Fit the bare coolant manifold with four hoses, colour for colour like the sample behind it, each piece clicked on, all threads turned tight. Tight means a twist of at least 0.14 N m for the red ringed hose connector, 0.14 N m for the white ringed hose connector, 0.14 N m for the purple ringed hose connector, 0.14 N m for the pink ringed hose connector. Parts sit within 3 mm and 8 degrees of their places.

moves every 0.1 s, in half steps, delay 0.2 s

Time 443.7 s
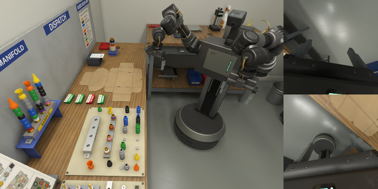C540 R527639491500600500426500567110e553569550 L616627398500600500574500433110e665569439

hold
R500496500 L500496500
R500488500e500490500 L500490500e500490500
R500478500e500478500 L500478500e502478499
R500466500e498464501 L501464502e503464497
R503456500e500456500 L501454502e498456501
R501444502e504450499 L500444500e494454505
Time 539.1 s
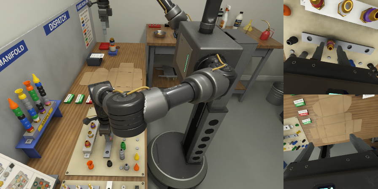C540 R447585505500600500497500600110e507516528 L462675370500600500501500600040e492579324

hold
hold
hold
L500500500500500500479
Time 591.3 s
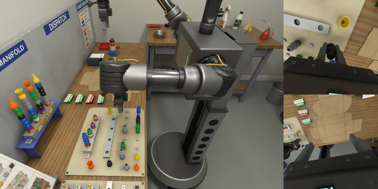C540 R447585506500600500497500600110e507516528 L469669412500600500502500600024e480572357

L418474430e510476468
L417472428e510476474
L420474431e507480484
L429478439e505486491
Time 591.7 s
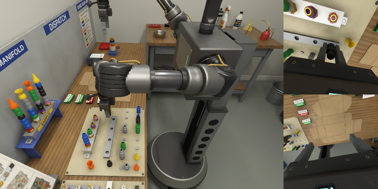C540 R447585506500600500497500600110e507516528 L454664398500600500502500600024e482568351

L439484449
L459496466
L476508481
L491512492
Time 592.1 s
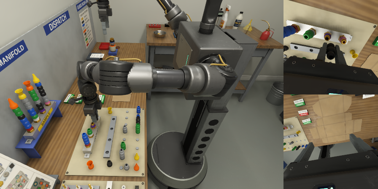C540 R447585505500600500497500600110e507516528 L441660387500600500502500600024e483566350

hold
hold
hold
L500512500
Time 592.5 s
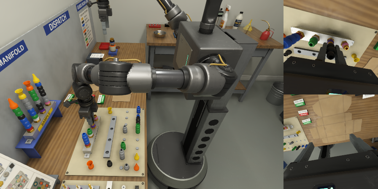C540 R447585506500600500497500600110e507516528 L438662386500600500502500600024e482567350

L500528500
L500538500
L500536500
L498530501
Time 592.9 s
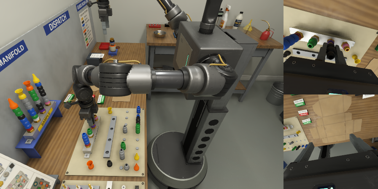C540 R447585506500600500497500600110e507516528 L438666386500600500502500600024e482570351

L497532500
L497534500500500500500
L497532500
L499516498
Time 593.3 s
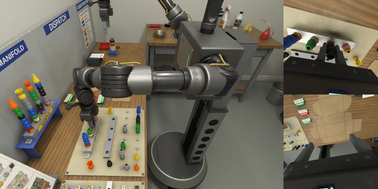C540 R448585506500600500497500600110e507516528 L439667386500600500502500600024e482571351

L499498498
L497496500
L498494501
hold
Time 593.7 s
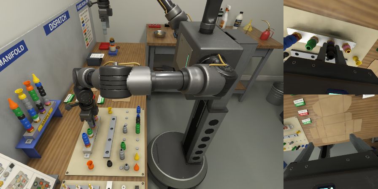C540 R447585506500600500497500600110e507516528 L439667386500600500502500600024e482571350

hold
hold
L498498501
L498500501500500500512
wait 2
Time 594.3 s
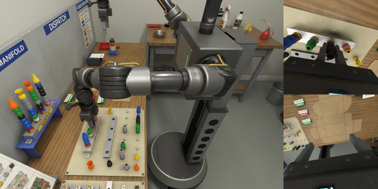C540 R447585506500600500497500600110e507516528 L439667386500600500502500600024e482571350

hold
L502498499
L507482499
L517464499
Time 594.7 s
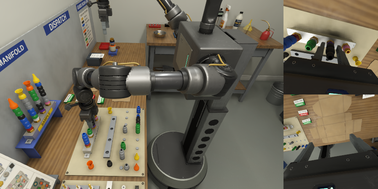C540 R447585506500600500497500600110e507516528 L438667386500600500502500600036e482571351

L548458499
L581468498500500500503
L604482497
L608494496e524486444
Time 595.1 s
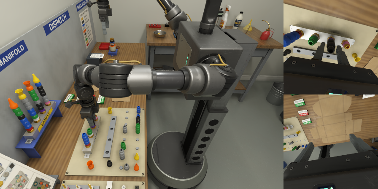C540 R447585506500600500497500600110e507516528 L444661386500600500502500600036e484566344

L611502496e522490451
L610502497e520494458
L601502499e516496466
L588502500
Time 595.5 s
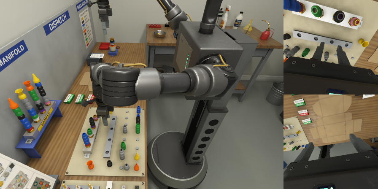C540 R447585505500600500497500600110e507516528 L464660385499600500502500600039e489564334

L567502499
L547502497
L524502498
hold
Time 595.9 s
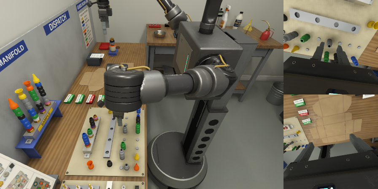C540 R447585506500600500497500600110e507516528 L479660385499600500502500600039e490564331

hold
hold
L501524502
L501550502
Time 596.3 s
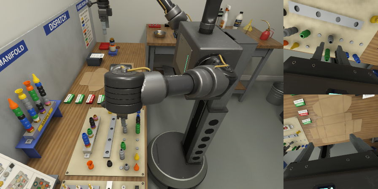C540 R447585506500600500497500600110e507516528 L481660384500600500502500600039e490564331

L502574499
L499582498
L500574500
L501560502
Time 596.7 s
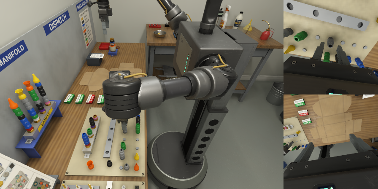C540 R447585506500600500497500600110e507516528 L481672384500600500502500600039e488573332

L501538502
L500520500
hold
hold
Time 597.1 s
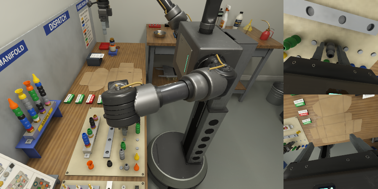C540 R447585506500600500497500600110e507516528 L481680385500600500502500600039e487580333

L500500500
L500500500500500500479e498492504
hold
hold
hold
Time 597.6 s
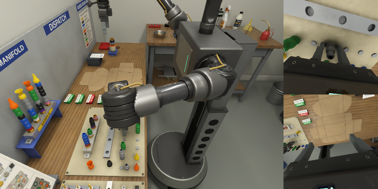C540 R447585505500600500497500600110e507515528 L481681385500600500502500600030e487579333

hold
hold
L500500500500500500490
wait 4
L497486503
L488470505
L463454512
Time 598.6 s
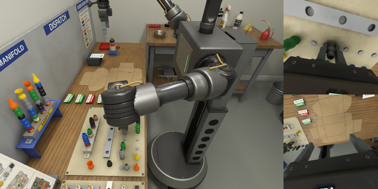C540 R447585506500600500497500600110e507516528 L481680385500600500502500600024e487579333

L440450521
L418450529
L410454533
L405456532
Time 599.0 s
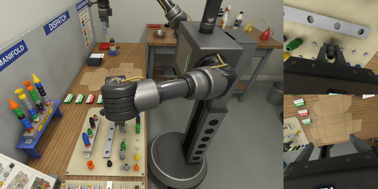C540 R447585505500600500497500600110e507516528 L473672387500600500502500600024e486573337

L403458534
L405458532
L407460533
L415470529e486484571
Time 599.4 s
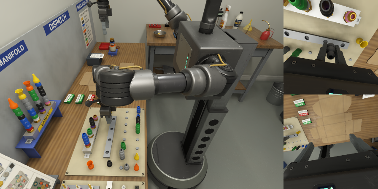C540 R447585506500600500497500600110e507516528 L456664394501600500502500600024e483568347

L426486527e488494567
L452504517
L477514506
L494514499
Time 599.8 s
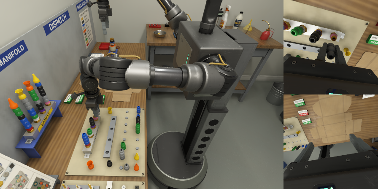C540 R447585506500600500497500600110e507516528 L441660399501600500502500600024e481567360

hold
hold
hold
hold
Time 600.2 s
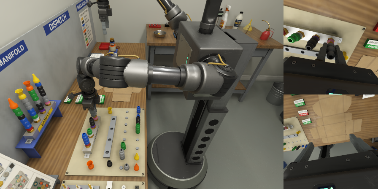C540 R447585505500600500497500600110e507516528 L439662399500600500502500600024e480568360

L498516501
L498530501
L500538500
L500534500
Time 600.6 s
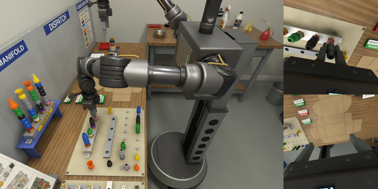C540 R447585506500600500497500600110e507516528 L439663399500600500502500600024e480570361

L500530500
L498534501
hold
L498532501
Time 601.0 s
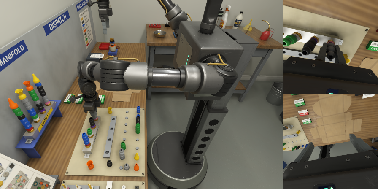C540 R448585506500600500497500600110e507516528 L439667399500600500502500600024e480572361

L500516500
L500500500
L500496500
hold
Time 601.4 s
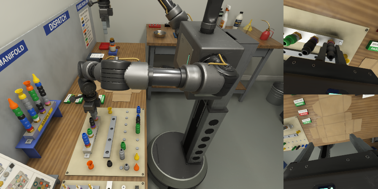C540 R448585506500600500497500600110e507516528 L439667399500600500502500600024e480572361

L498496501
hold
hold
L498498501
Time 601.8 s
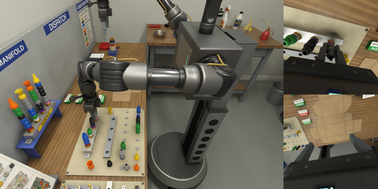C540 R447585506500600500497500600110e507516528 L439667399500600500502500600024e480572361

L498500501500500500512
hold
hold
hold
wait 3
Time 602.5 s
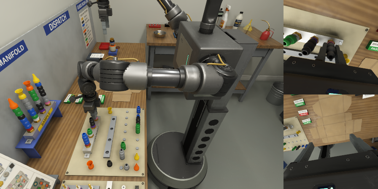C540 R447585506500600500497500600110e507516528 L439667399500600500502500600025e480572361

hold
L502496499
L502478499
L500454500500498500500
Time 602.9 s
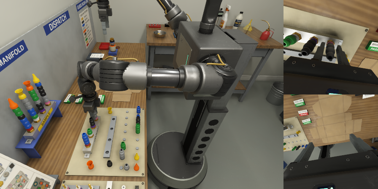C540 R447585506500600500497500600110e507516528 L439666400500600500502500600036e480572361

L500422500500492500500
L508404504500486500503
L537422513500482500500
L570458525500480500500e513456479
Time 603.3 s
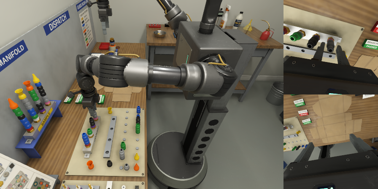C540 R447585506500600500497500600110e507516528 L439654400500600500497500600036e481564360

L596494535500480500500e510472481
L604512538500480500500e507484486
L608524540502480499500
L610526541500480497500
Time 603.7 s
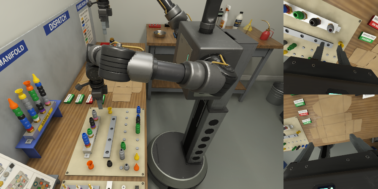C540 R447585506500600500497500600110e507516528 L454650405499600500485500599039e483558356

L610524541500480497500
L608524540499480498500
L608524540500480500500
L606524540500480500500e490516545
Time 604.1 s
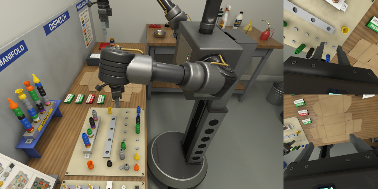C540 R447585505500600500497500600110e507516528 L475654413500600500472500596039e482562357

L599522538502480499500e491514549
L586518532502478499500
L567514525502478499500
L545510517499480498500
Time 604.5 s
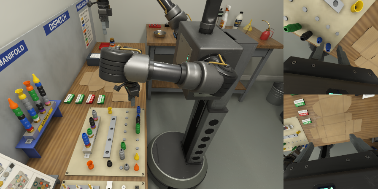C540 R447585506500600500497500600110e507516528 L493659420500600500459500591039e480564366

L522506508
L508502504
hold
hold
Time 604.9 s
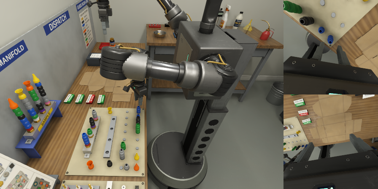C540 R447585506500600500497500600110e507516528 L499660422500600500451500587039e480566370

L500524500
L503550500
L503576500
L500582500
L500576500
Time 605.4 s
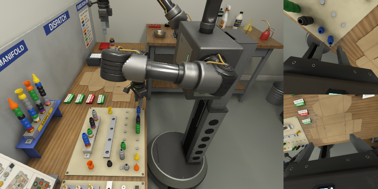C540 R447585506500600500497500600110e507516528 L499666422500600500452500587039e479573371

L502558499
L502536499501498502500
L500520500
hold
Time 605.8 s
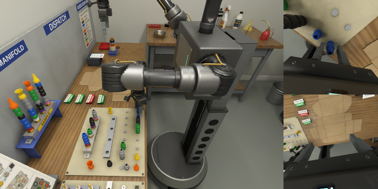C540 R447585506500600500497500600110e507516528 L499679422501600500452501588039e478583372

hold
hold
L502500499500500500479
hold
hold
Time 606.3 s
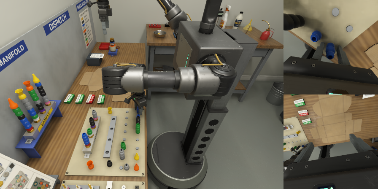C540 R447585506500600500497500600110e507516528 L499680422500600500451500587039e478584372

hold
hold
hold
hold
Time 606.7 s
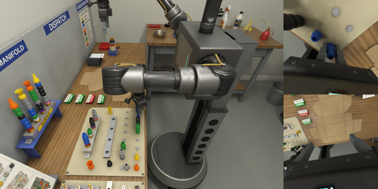C540 R447585506500600500497500600110e507516528 L499680422500600500451500587024e478584372

L500498500500500500490
hold
hold
L500500500
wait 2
L500482500
L497462497e502462499
L483434486
L464422470
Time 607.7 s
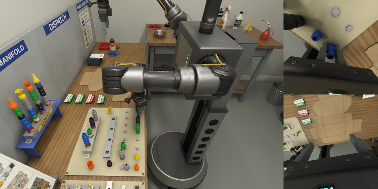C540 R447585506500600500497500600110e507516528 L499677422500600500451500587024e478582371

L439428449
L422446435
L412460425
L408466423
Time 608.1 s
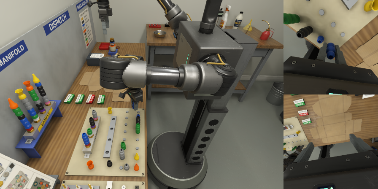C540 R447585506500600500497500600110e507516528 L489665414500600500451500587024e480570359

L408468423e524470428
L408468423e524468438
L408466423
L408468423
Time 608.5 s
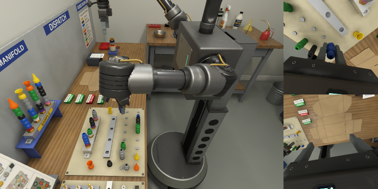C540 R447585506500600500497500600110e507516528 L472658399500600500451500587024e484564345

L408468423
L409470425
L408470423
L412478428
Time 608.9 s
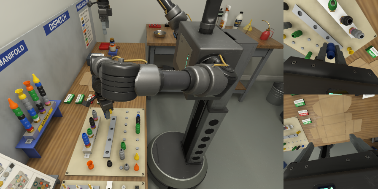C540 R447585505500600500497500600110e507516528 L455652385500600500451500587024e488561338

L426502439
L445528455
L468542474
L487538490
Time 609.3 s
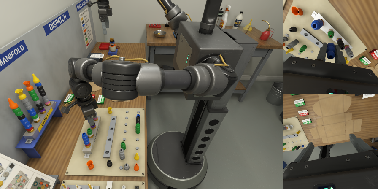C540 R447585506500600500497500600110e507516528 L440652373500600500451500587024e487562339

L499520498
L503508500
hold
hold
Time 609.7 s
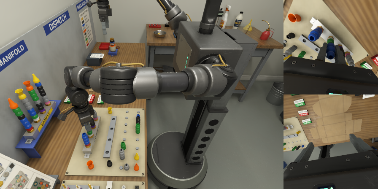C540 R447585506500600500497500600110e507516528 L438657372500600500451500587024e486565340

hold
L500514500
L500528500
L501538502
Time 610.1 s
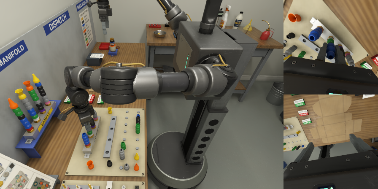C540 R447585506500600500497500600110e507516528 L438657372500600500451500587024e486566340

L501536502
L500532500
L500534500
hold
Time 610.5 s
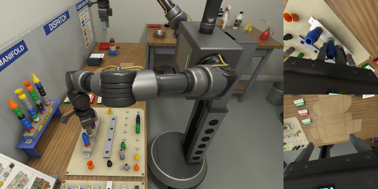C540 R448585506500600500497500600110e507516528 L439662372500600500451500587024e485569340

L499532498
L499516498e498500504
L499500498
L499496498
